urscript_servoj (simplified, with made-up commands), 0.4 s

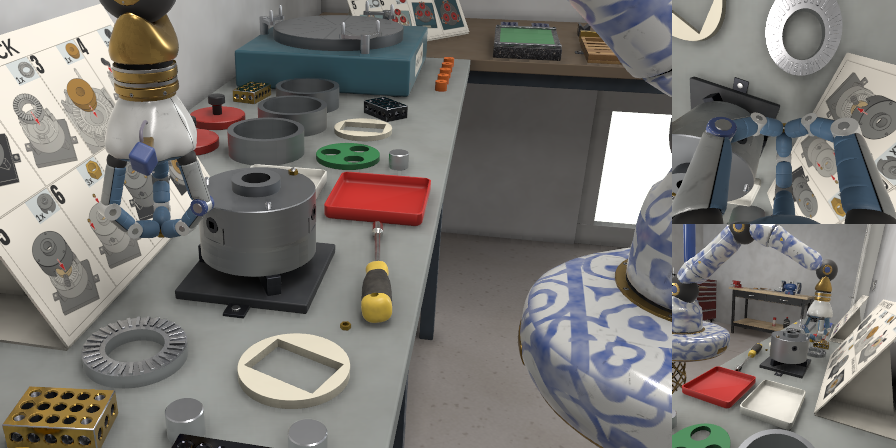R joints -9 40 2 76 -2 64 19, 605 97 88, 1 0 -100, 99 -14 1, 4, tips 0 -10 133, 8 5 133, -9 5 133. Torso joints 452. Base. Camera 264 733 426, 21 -88 -42, -97 -24 0
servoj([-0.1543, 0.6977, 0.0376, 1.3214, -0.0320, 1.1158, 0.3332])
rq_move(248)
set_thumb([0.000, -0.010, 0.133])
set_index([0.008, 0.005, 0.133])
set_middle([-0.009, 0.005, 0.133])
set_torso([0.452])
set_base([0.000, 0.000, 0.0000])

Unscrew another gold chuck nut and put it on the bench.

servoj([-0.1595, 0.8136, 0.0322, 1.3578, -0.0319, 0.9634, 0.3492])
rq_move(255)
set_thumb([0.000, -0.004, 0.128])
set_index([0.001, -0.001, 0.127])
set_middle([-0.001, 0.002, 0.128])
set_base([0.000, 0.000, 0.0004])
